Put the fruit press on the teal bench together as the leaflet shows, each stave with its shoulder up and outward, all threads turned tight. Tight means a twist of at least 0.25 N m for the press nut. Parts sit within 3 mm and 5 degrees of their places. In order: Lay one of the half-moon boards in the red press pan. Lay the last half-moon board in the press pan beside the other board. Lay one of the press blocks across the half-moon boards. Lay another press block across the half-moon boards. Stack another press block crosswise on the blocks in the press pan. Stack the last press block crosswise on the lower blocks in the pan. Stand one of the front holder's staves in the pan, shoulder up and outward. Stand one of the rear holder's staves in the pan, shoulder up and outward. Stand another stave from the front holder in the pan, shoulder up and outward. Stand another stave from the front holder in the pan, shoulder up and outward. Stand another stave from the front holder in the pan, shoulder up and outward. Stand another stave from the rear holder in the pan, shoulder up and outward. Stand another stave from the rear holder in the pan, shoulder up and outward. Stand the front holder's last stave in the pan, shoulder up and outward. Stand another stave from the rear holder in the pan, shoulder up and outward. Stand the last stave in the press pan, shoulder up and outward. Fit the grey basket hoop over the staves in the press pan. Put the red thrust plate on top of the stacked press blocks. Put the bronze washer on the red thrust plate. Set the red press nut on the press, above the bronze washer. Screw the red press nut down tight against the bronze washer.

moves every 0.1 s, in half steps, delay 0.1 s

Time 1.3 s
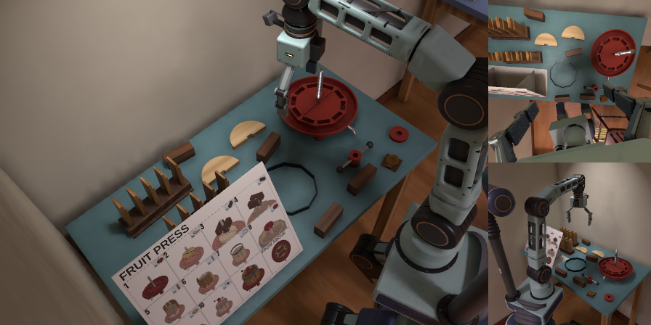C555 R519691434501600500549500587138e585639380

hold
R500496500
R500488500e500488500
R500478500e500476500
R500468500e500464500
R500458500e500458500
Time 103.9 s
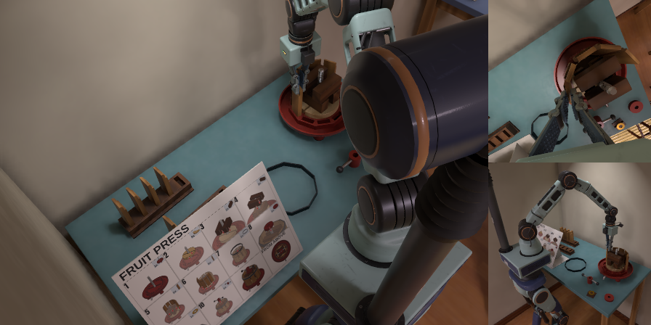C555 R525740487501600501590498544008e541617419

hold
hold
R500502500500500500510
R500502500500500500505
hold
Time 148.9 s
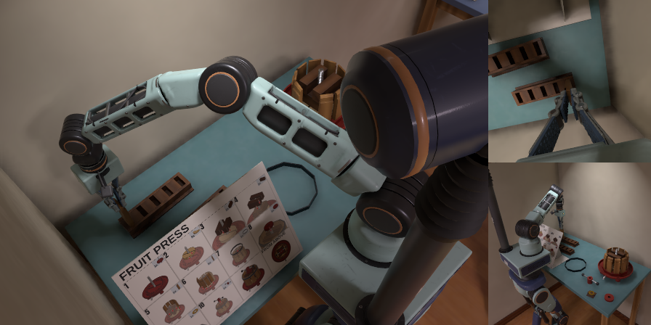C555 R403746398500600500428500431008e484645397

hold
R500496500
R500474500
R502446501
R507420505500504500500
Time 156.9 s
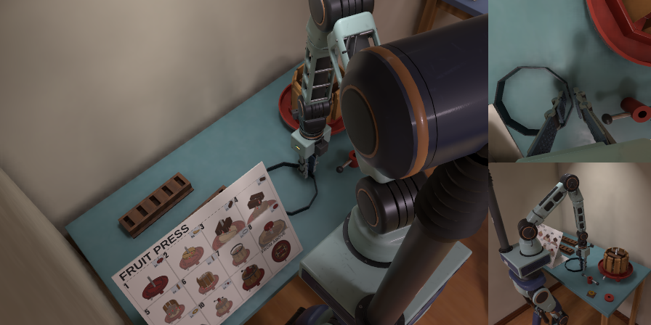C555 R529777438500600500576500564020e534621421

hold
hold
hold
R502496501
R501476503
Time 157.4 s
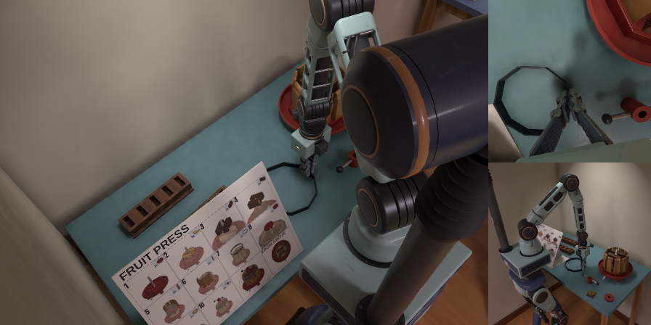C555 R529777438500600500576500565003e534621421

R502448505500504500500
R507418511500512500500
R514398522499522502500
R523392538499536502500
R531392551499550502500
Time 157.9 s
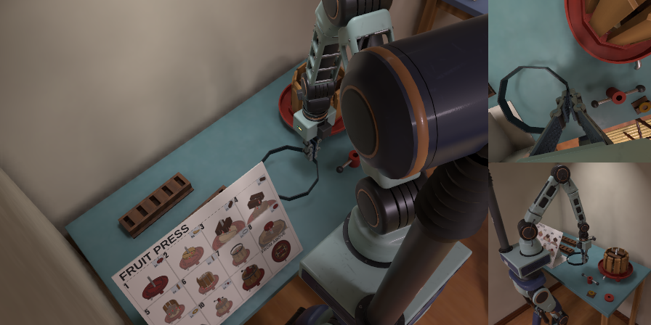C555 R531758442500600501584500555003e537609410

R534394554499554502500
R535394557501556503500
R538396562501562504500
R541404570501568504500
R549424579499578504500
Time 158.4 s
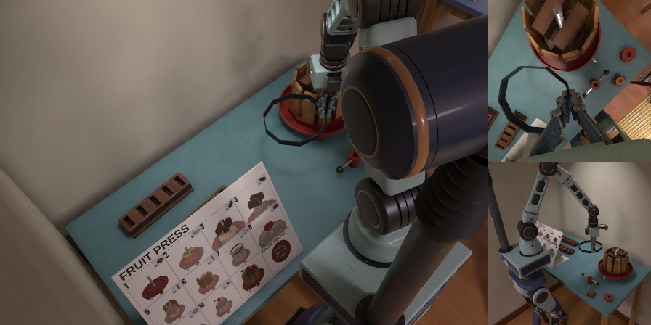C555 R541729457498600502600502503003e543599394

R550454581499582504500
R552500582501582504500
R548542574502576505500
R536556555501554503500
R523546536501534503500
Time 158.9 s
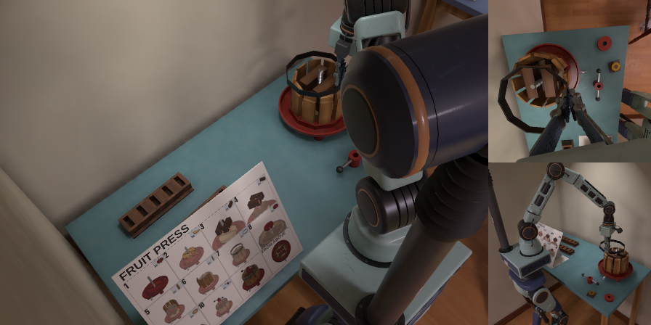C555 R554727478497600502577504436003e543605404

R509524516504516501500
R503508503504506501500
hold
hold
R499506502501498503500
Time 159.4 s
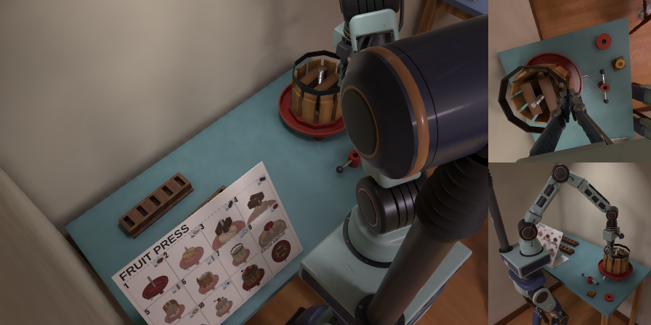C555 R556731481496600503569505427003e542609411

R499512502
R499514502502498501500
R498512499501498498500
R498508499497500497500
R497506501496500494500
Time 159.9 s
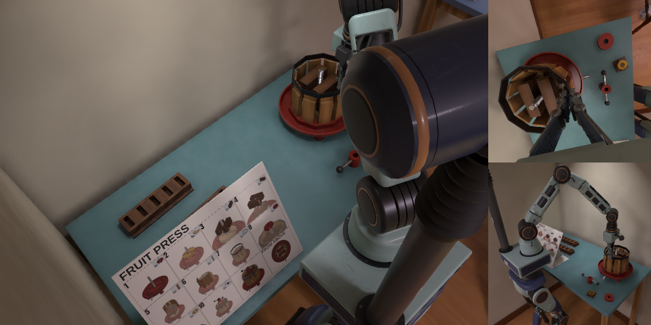C555 R556735481497600503570504428003e542610412

R499502502497500497500
hold
hold
hold
R498500499498500499510
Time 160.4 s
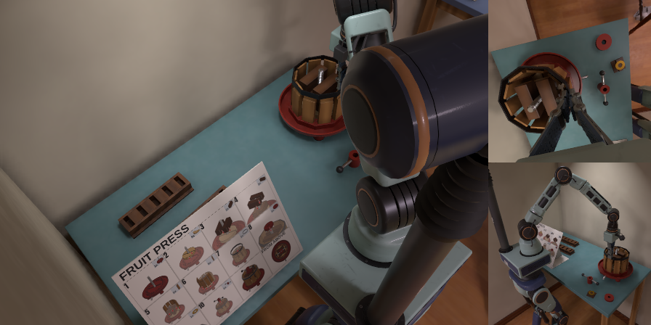C555 R556735481499600500570501428003e540612414

R500500500498500499507
R500500500
R500500500502500501500
R500498500
R500488500
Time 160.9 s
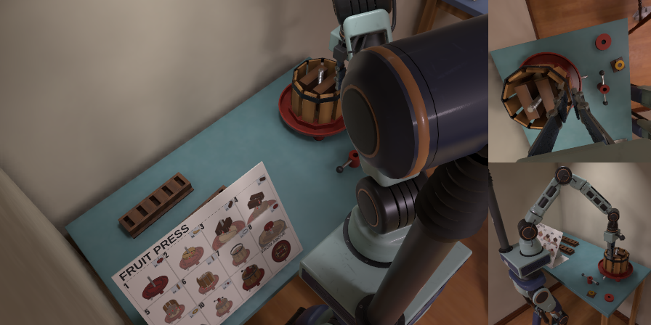C555 R555735481499600500570501428013e540612414

R500478500
R500474500501500498500
R500478500
R500488500
R500496500
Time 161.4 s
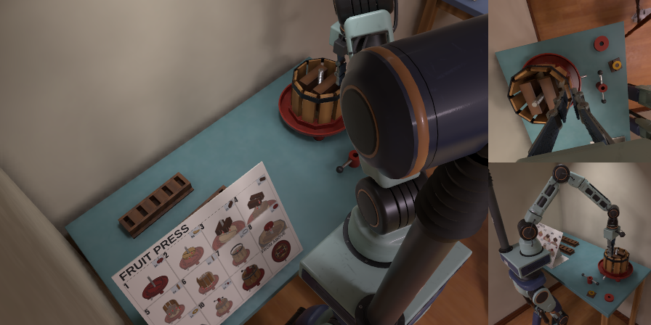C555 R555730481500600501570500428013e540610411

hold
hold
R525506494500500500540
R553514489500498500540
R583526481500498500540
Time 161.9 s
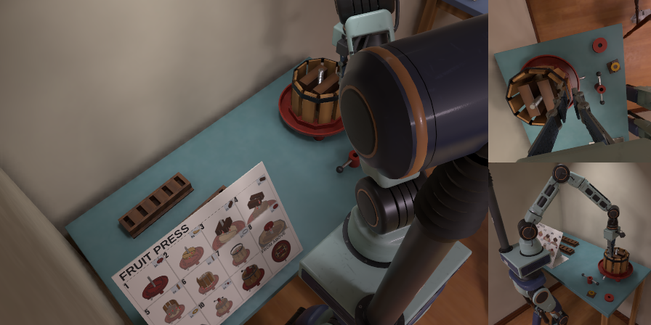C555 R559731481500600500570500428018e541610411

R600544476498500499540
R600566476500500500538
R590586479
R581594480
R579596479
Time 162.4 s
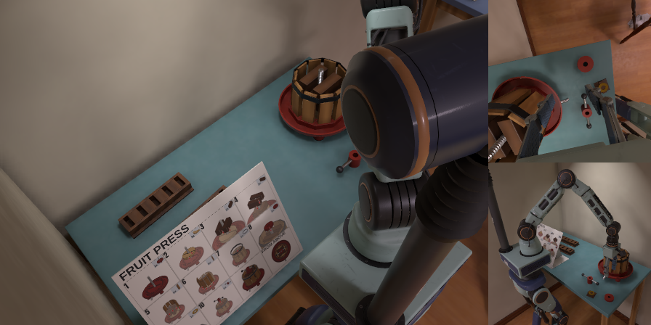C555 R581745475500600500570500429074e553615419

R579598479
R574590484
R558570486501498498500
R539548491
R518522496
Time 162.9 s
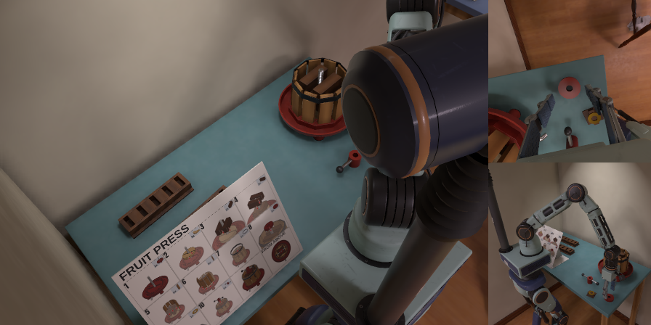C555 R602770470500600500571500430074e569629430

R505506498
hold
hold
hold
hold
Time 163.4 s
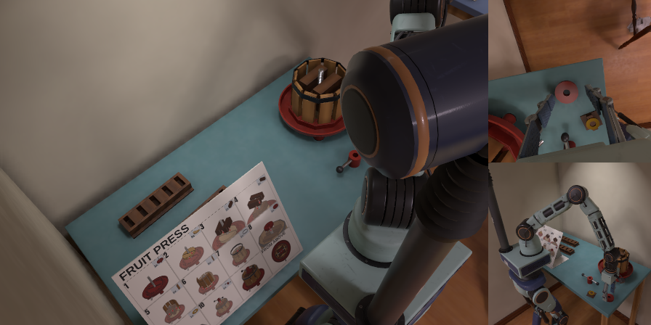C555 R603772470500600500571500430074e571631431

hold
R499498502
hold
hold
hold
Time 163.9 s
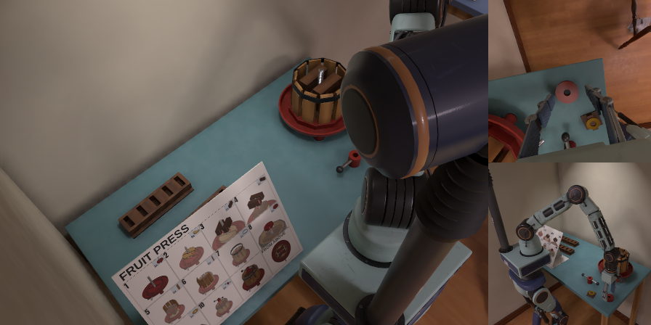C555 R603772470500600500571500430074e571631431

R496512505
R491524507
R492530506
R497528501500502500500
R502516501
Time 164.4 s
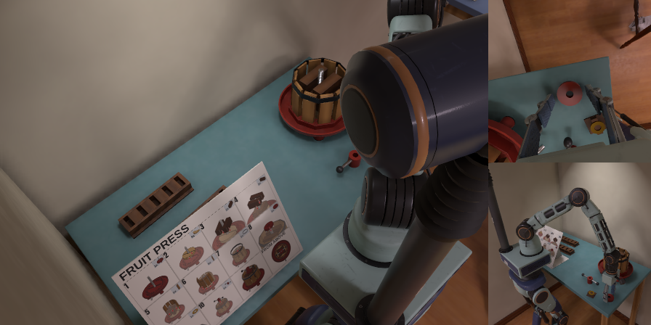C555 R602776471500600500571500430074e571634433

Re494506504
hold
hold
R498500499500500500460
R498500499500500500460
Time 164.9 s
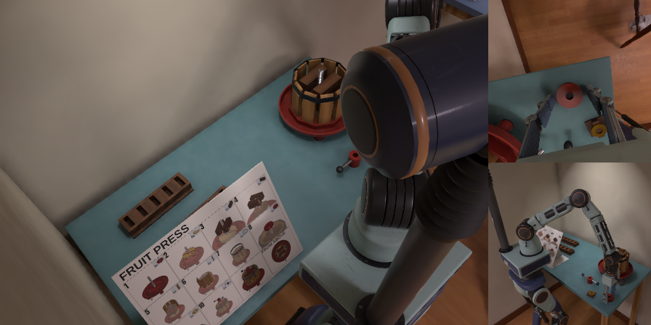C555 R602778471500600500570500429074e570636434

R500500500500500500460
R500500500500498500460
R500500500500498500490
R500500500500500500490
R499496502500500500490
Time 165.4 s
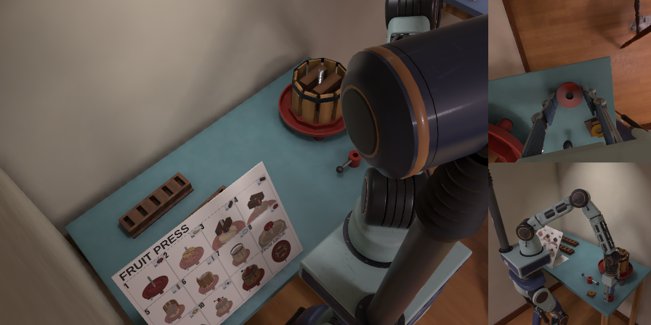C555 R602778471500600500571500430057e570636434

R494476504
R485452507
R465426515
R445408523
R431400529500498500500
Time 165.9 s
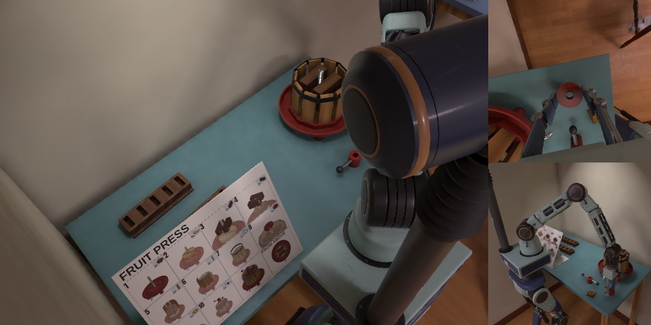C555 R597766474500600501571500430057e566630430

R429402528
R431404529497498501500
R430404530
R422408534500498500500
R413418535
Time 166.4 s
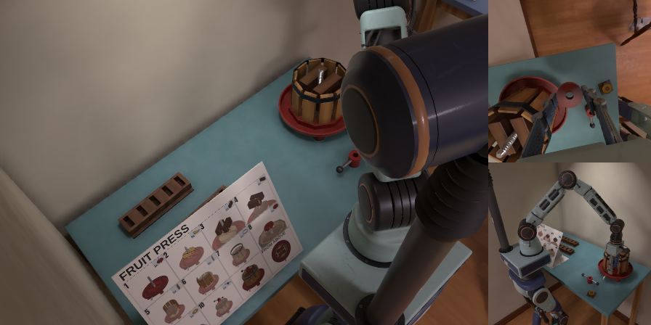C555 R578740481500600500572500431057e551616420

R404432538500496500500
R399450541500496500500
R393466545500496500500
R399482541
R418494535501498503500
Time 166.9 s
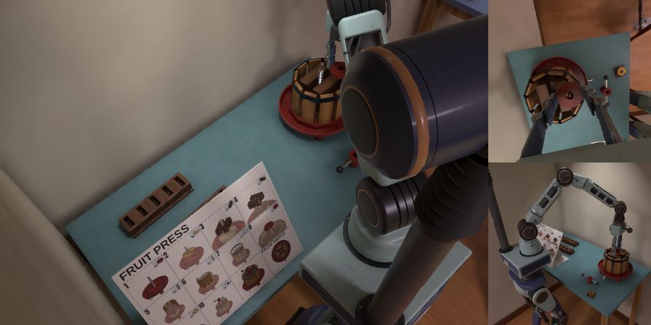C555 R551725492501600500574499433057e538614416

R448502522
R473502510501498503500
R490500503
hold
hold
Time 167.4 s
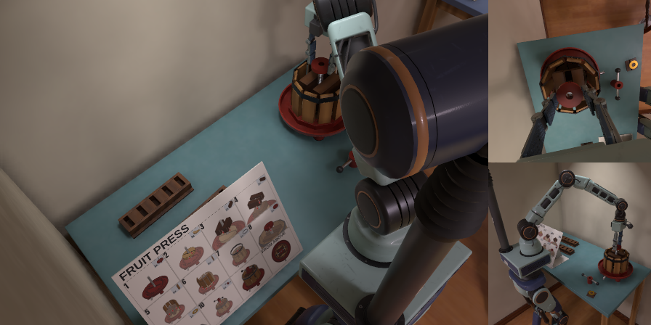C555 R541725496500600500575500434057e534618417

hold
hold
R501504498
R503512499
R503516499
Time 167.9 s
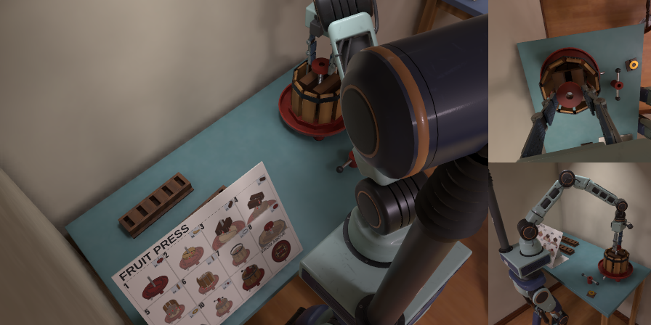C555 R541726496500600500575500434057e534618418

R503518499
R501522498
R500526500
R500518500
hold
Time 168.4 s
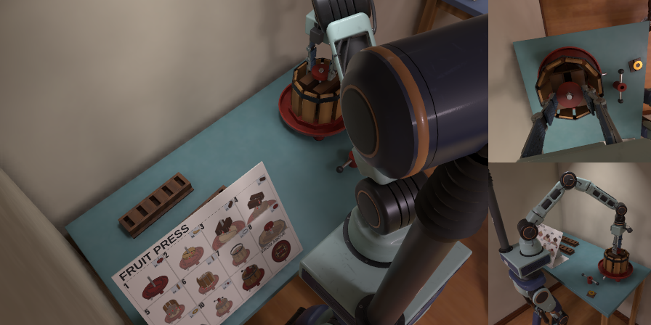C555 R541732496500600500575500434057e533620420

hold
hold
R500512500
R500522500
R500522500
